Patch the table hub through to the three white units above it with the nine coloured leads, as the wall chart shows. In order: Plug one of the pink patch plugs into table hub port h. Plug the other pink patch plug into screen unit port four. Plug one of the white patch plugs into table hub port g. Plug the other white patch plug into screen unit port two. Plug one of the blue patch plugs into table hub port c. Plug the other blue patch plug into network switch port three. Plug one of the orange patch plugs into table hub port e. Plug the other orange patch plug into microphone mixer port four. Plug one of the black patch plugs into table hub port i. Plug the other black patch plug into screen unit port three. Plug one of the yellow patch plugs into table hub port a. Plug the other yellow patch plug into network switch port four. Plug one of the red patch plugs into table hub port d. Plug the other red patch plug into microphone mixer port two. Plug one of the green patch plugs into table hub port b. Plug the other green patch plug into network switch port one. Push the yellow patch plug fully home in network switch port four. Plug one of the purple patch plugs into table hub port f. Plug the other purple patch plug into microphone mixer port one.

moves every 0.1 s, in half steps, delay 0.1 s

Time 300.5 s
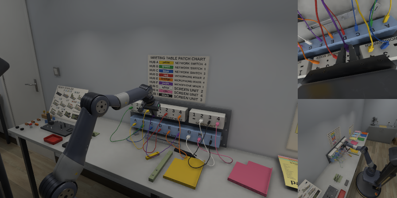C517 R508612524524585547411500546013e439559431

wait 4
R507496500500502500500
R515494502
R518496503498502501500
R517496504498502501500
R512498504
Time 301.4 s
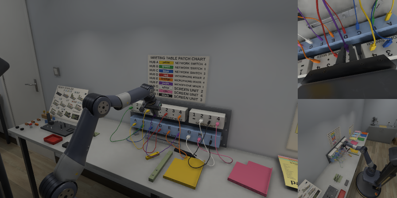C517 R510612525525585546412500547013e441561433

R508502505
R504502507
R504502507
R503500505
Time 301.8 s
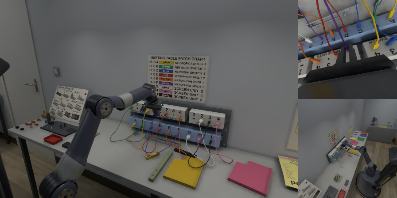C517 R512612526525586545412500548013e443563435

R504498507
R506496513
R510498520
R512498523
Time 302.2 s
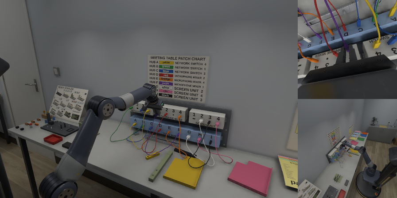C517 R514612529525586545412500548013e445565437

R512498523
R513498525
R515498528
R510498520
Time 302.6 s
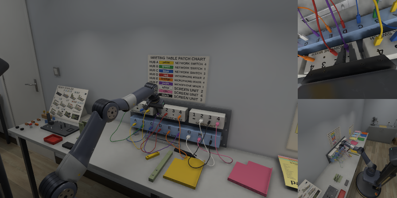C517 R516612533524586544412500548013e449572443

hold
R508498516
hold
hold
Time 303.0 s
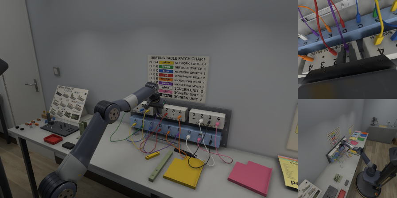C517 R516612534524587543412500548013e449573444

hold
R504498507
R499498498
R498498497
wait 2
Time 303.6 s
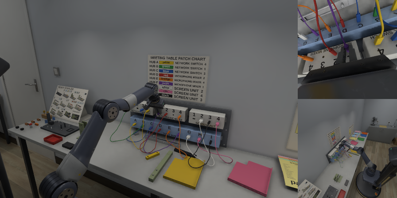C517 R516612534525586545412500548013e448570442

hold
hold
R498496497
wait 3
R499496498500500500516
hold
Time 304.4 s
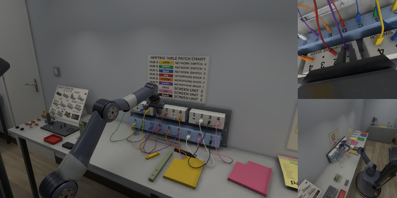C517 R516612534525586545412500548015e448571442

R499496498
hold
R498496497
R493480485
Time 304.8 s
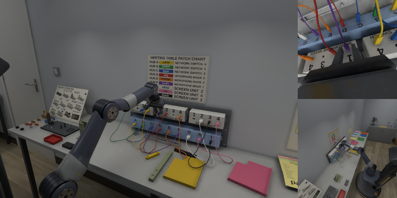C517 R516612533525586545412500548029e448571442

R485460472
R475454452
R467462436
R463468424
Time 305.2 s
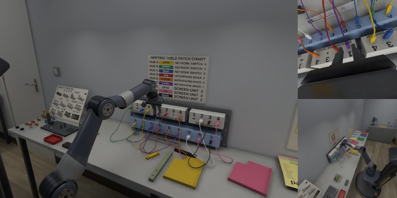C517 R511604524525586545412500548029e442562433

R458470418
R455470415
R455470415
R457472416
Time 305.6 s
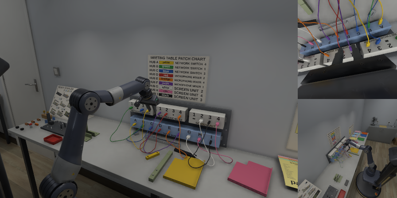C517 R502597506525585546412500548029e430551417

R460476424
R469480439
R478486457
R489492479
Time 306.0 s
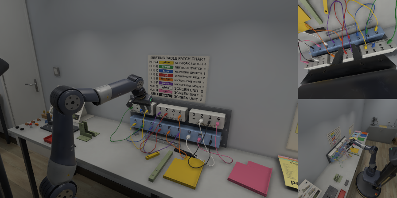C517 R495593494525585546412500548029e422547407

hold
hold
hold
hold
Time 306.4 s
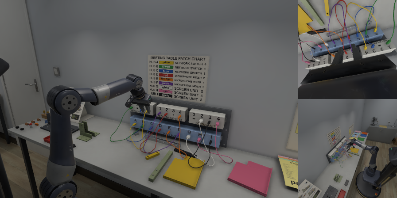C517 R494593492525586545412500548029e420546405

hold
R500500500
R501502502
hold
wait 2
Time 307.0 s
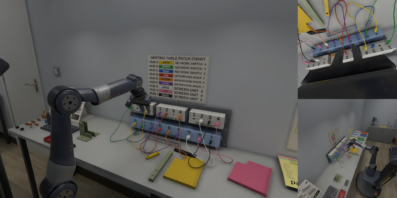C517 R494593493525586545412500548029e421546406

hold
hold
hold
hold
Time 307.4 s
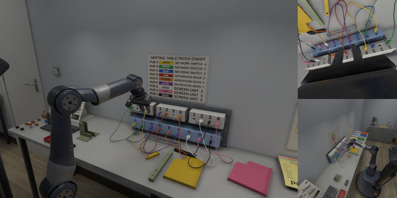C517 R494593493525586545412500548029e421546406

hold
hold
hold
hold
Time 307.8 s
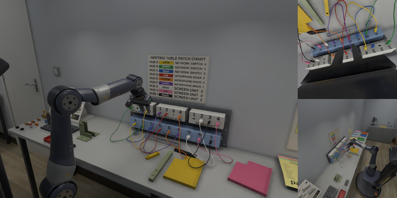C517 R494593493525586545412500548029e421546406

done
